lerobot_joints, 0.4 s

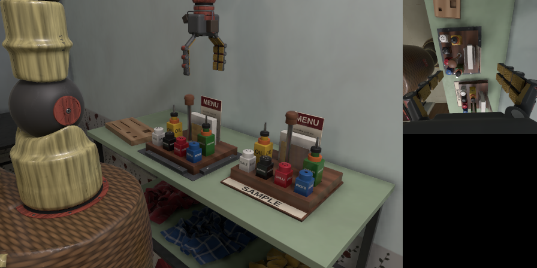R joints 1 2 26 88 0 65 102, 569 -7 273, -1 -1 -100, 98 -22 -1, 132. Torso joints 213. Base. Camera -282 -547 460, 78 50 -37, 54 -84 1
{"j1.pos": 0.7, "j2.pos": 1.7, "j3.pos": 26.0, "j4.pos": 88.1, "j5.pos": -0.4, "j6.pos": 64.7, "j7.pos": 102.1, "grip.pos": 100, "t1.pos": 212.5, "forward.pos": 0.0, "left.pos": 0.0, "turn_left.pos": 0.0}

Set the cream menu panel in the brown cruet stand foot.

{"done": true}
